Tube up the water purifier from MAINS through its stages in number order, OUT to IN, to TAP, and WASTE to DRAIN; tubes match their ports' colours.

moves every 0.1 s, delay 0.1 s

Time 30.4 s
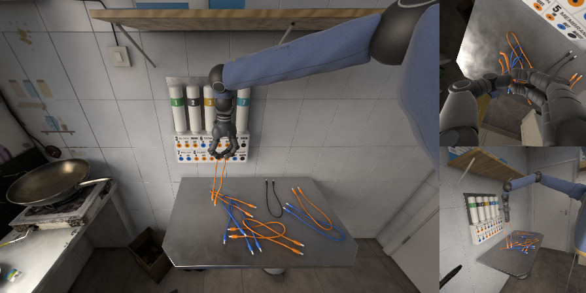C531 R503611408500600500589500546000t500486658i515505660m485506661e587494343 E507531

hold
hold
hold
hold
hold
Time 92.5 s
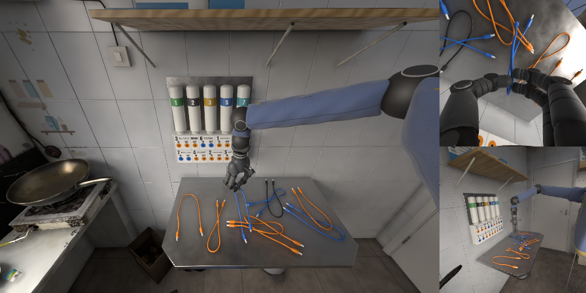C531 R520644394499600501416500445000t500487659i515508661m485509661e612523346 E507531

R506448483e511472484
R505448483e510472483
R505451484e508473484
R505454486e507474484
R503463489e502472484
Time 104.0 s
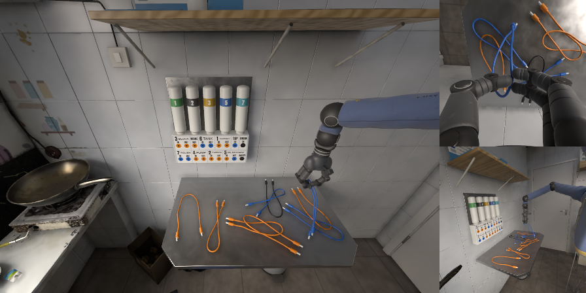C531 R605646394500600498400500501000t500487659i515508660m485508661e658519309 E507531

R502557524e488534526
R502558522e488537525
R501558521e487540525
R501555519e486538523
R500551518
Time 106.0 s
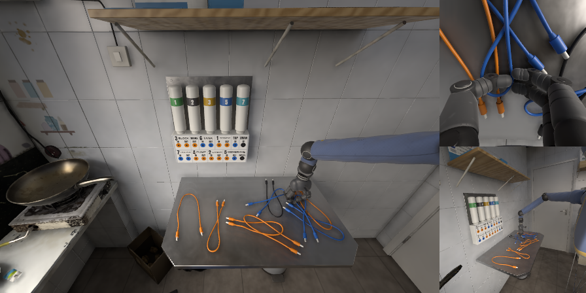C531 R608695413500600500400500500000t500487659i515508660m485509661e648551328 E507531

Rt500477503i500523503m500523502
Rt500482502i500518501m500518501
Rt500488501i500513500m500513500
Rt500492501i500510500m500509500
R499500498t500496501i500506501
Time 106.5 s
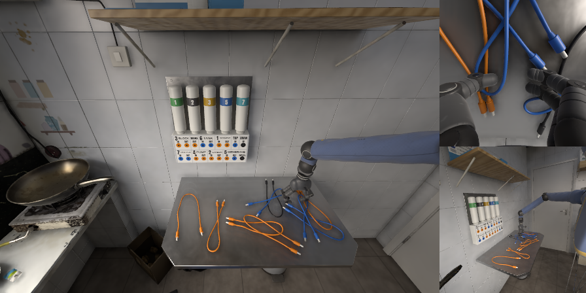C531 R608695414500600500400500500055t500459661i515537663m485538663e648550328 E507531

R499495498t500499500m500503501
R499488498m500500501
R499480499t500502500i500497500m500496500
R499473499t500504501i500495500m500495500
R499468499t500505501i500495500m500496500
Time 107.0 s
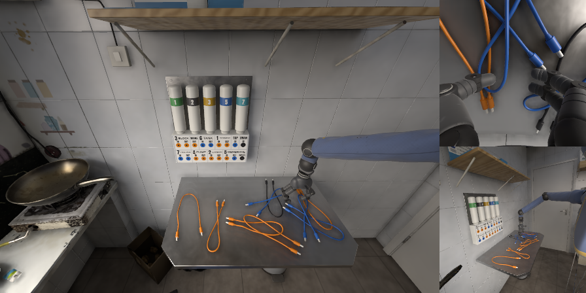C531 R608690413500600501400500500062t500457662i515542664m485542664e649548327 E507531

R498465499t500505498i500493496m500493496e501484497
R492466499t500512496i500486496m500486496e498482499
R483471498
R465482497t500508498i500489499m500489499
R448489496500500500500i500495500m500495500
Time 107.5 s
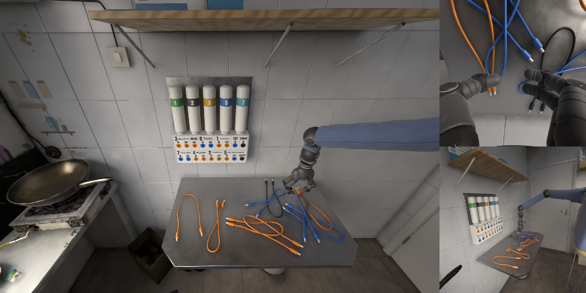C531 R605675413500600501400500501035t500469659i515528660m485528660e650539325 E507531

R439494495501500500500t500504500i500496500m500496500e477500520
R437495496502500500500t500503500i500500499m500501500e476500520
R437495495t500504499i500499499m500500499e473500521
R437495495501499500500t500501500i500500501m500500501e471502522
R438495496502499500500i500498500m500498500e471503521
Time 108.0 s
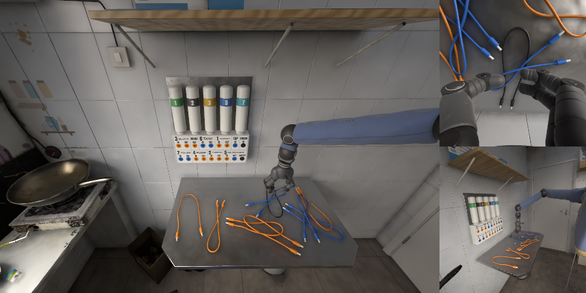C531 R574672411500600503400500501024t500475658i515522659m485523660e638538334 E507531

R438496495t500502501i500498501e469503521
R438497495502500501500t500502500i500499500e466502521
R437495496t500502500m500499500e464503521
R438495495502499500500e462506521
R438496495502499500500e460505520
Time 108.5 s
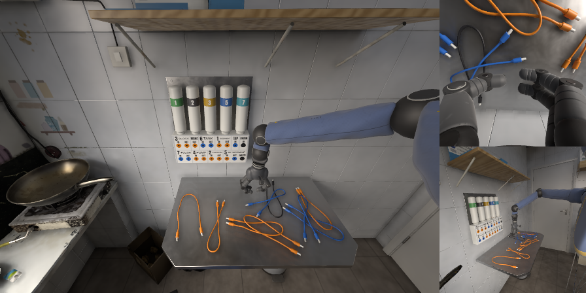C531 R541670410500600506400500500021t500477659i515521660m485521660e620537346 E507531

R437496495e458503519
R438495496502500500500e456504518
R440496496e457504516
R444497496e458505514
R455496496e467504510
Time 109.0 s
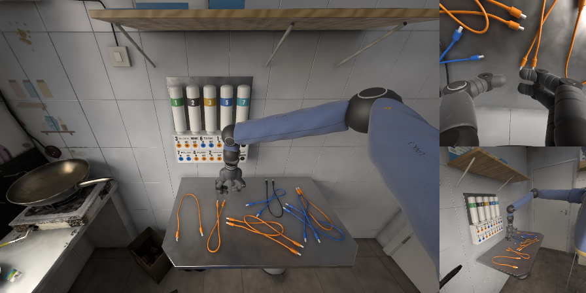C531 R509668408501600509400501499020t500478659i515521660m485521660e597538356 E507531

R469497497e478503506
R485498499
R495499499
hold
R499499499
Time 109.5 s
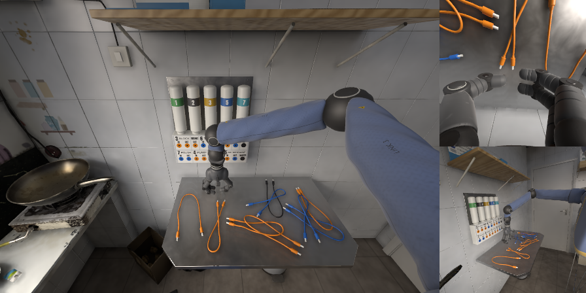C531 R495667407500600509400501499020t500478659i515521660m485521660e586539359 E507531

hold
hold
hold
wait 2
R499498499500502500500
R499498498500504501500
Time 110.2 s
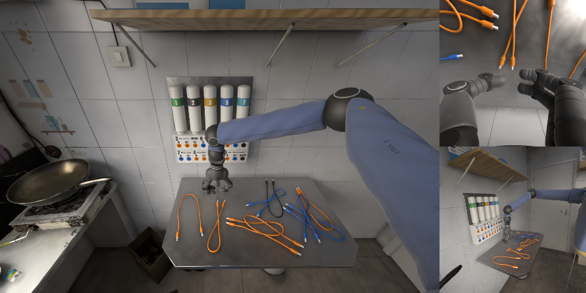C531 R495668407500600509400500499020t500478659i515521660m485521660e586539359 E507531

hold
hold
hold
R497511496
R496525493500499499500
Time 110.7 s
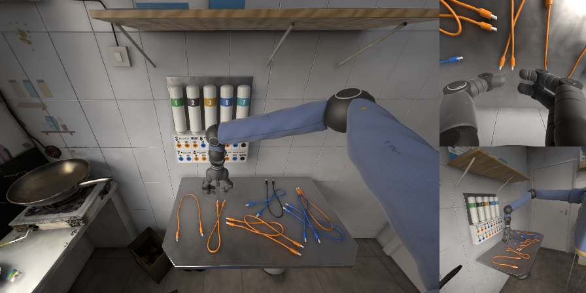C531 R495667407499600509400499503020t500478659i515521660m485521660e587539359 E507531

R496534492
R496536492501498500500e493522504
R498535492501498500500e495521503
R498532493
R498526496
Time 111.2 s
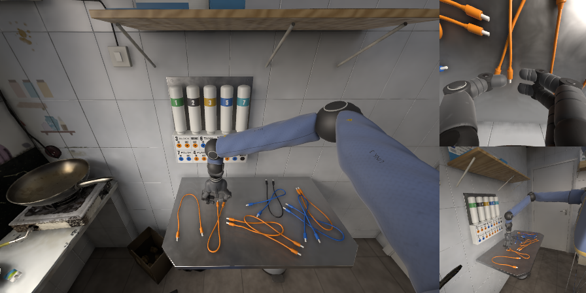C531 R493684403500600509400500500020t500478659i515521660m485521660e584549360 E507531

R498520498
R499513499
R499509499
R499504499
hold
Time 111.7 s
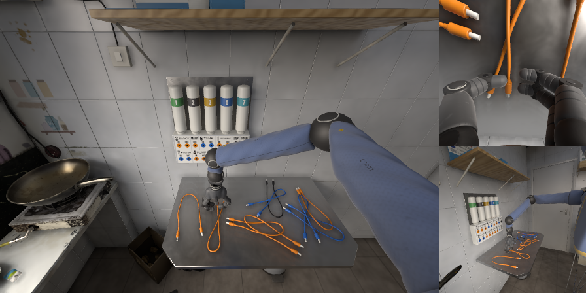C531 R493695402500600509400500500020t500478658i515521660m485521660e583557361 E507531

R500501496
R501500492
R501500489t500499501
R500500490
R499501493
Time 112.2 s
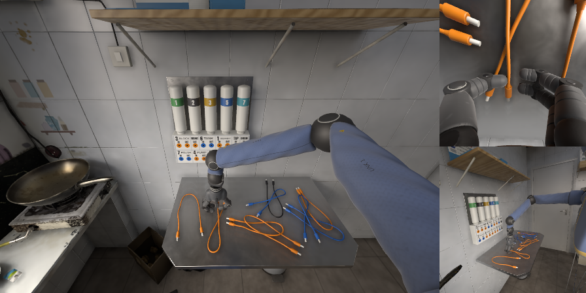C531 R494695400500600509400500500019t500478658i515521660m485521660e584558361 E507531

R499502497
R499502498
hold
R499502499t500499501
hold
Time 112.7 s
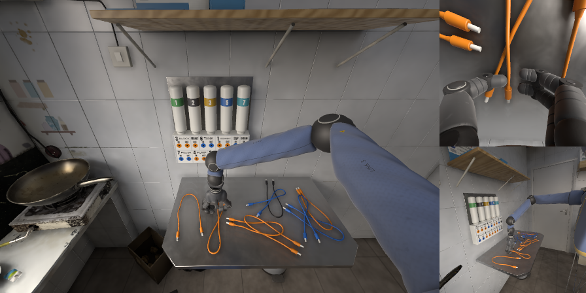C531 R493696399501600509400501500020t500478658i515520660m485521660e584558361 E507531

hold
R499501499
R498499499t500504501i500497501m500496500
Ri500496500m500495500
Rt500505500i500495500m500495500
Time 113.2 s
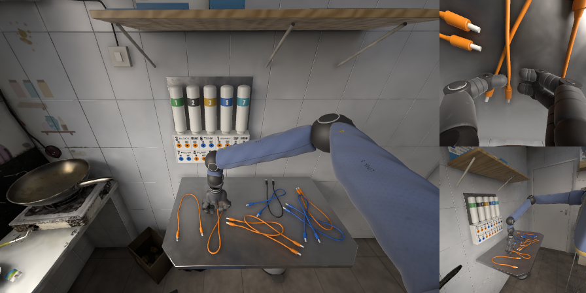C531 R493695399501600509400501500017t500479659i515519660m485519660e583558361 E507531

Rt500504500i500495500m500495500
Rt500504500i500495500m500495500
Rt500504500i500495500m500495500
Rt500504500i500495500m500495500
Rt500504500i500495500m500495500
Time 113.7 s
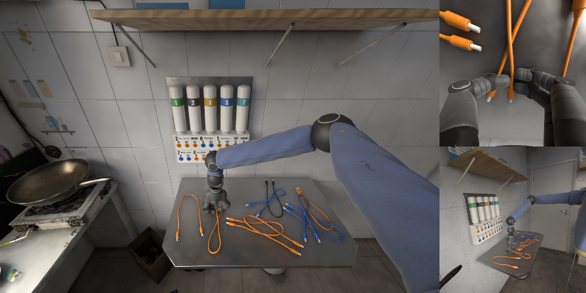C531 R493695399501600509400501500004t500485659i515512660m485511660e584558361 E507531

Rt500499500i500495500m500500499
Ri500494499m500501499
Ri500494499
Rt500502499i500499499m500499500
Rt500504498i500499498m500497499
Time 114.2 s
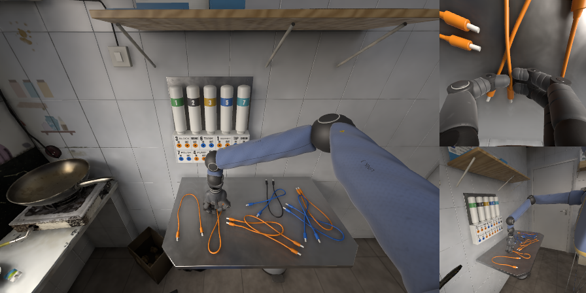C531 R493695399500600509400500500003t500483659i515507661m485511660e584558361 E507531

Rt500506498i500498498m500496499
R499499498t500505498
R499495498
R499489499t500504498i500496498e499492500
R499482499m500497498
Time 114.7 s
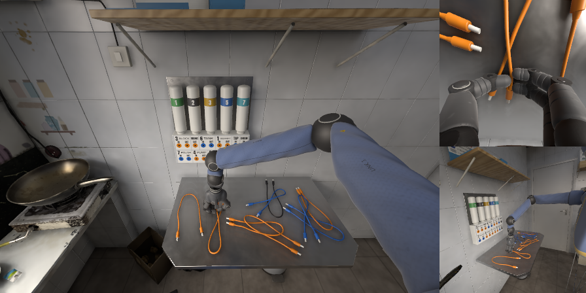C531 R493695398500600509400500500001t500485658i515508660m485510660e584558361 E507531

R498478499
R499477499t500503499i500497499m500498499
R500476500t500502499i500498499m500499500
R500485499
hold
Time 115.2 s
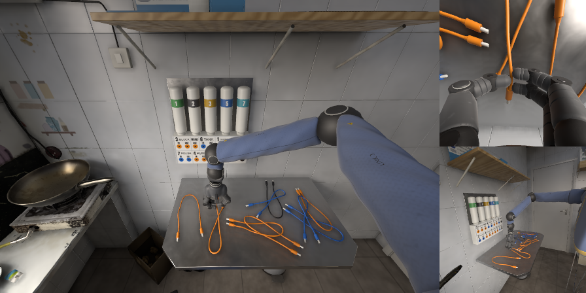C531 R493685398500600510400500500001t500485659i515508661m485509660e586551360 E507531

hold
R499499500
hold
hold
R499482499
R500463497
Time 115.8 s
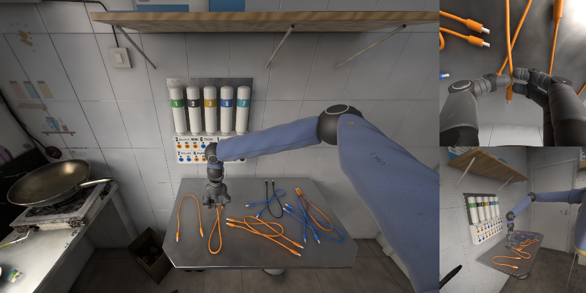C531 R493685398500600509400500500001t500485659i515508661m485509660e586551360 E507531

R503447491e509468494
R506442484e514462491
R508437480499499500500t500503499i500497498e519460488
R509438477499499500500i500496498m500498499e521462486
R509437475499499501500e523464484
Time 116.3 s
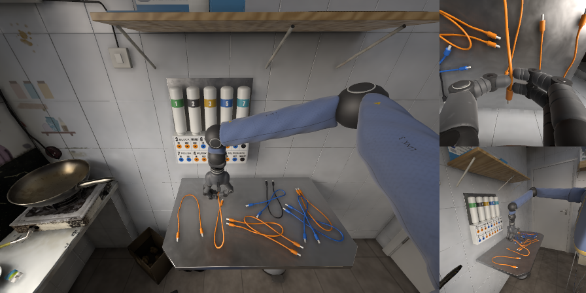C531 R496659393499600510400499500001t500485659i515509661m485509660e593533356 E507531

R510438475t500504498e523464482
R511437475500500501500i500495498e523463480
R510439475500500501500m500497499e522465479
R509438475501499501500t500504498e522465477
R510438475502499501500i500495497e523465474
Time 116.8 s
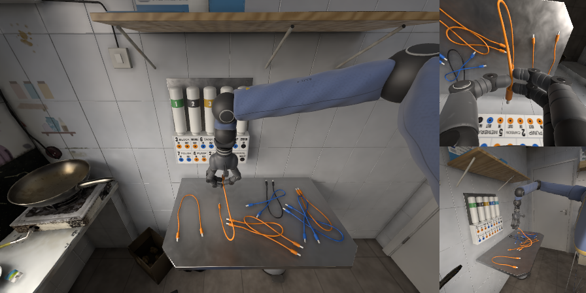C531 R501626380497599511400497499000t500486659i515508661m485509660e605513346 E507531

R510438474507499501500e523464471
R511439473511499501500e524464468
R513441471512499501500e526465465
R517444469512499501500e530468461
R529457467510499501500e541480459
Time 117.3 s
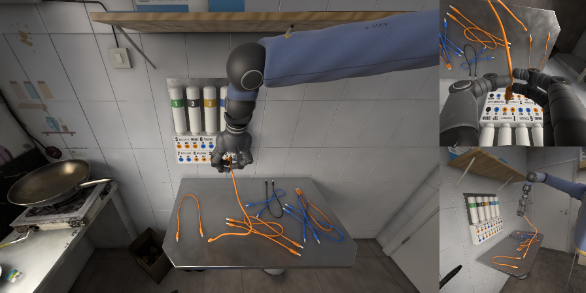C531 R508590366493596528400494496000t500486659i515508661m485509660e621489325 E507531

R541473467506499501500e551491455
R543499480500499501500e548495457
R537519499495499501500e535497465
R515532524491499501500e513509496
R494538542489499501500e494523525
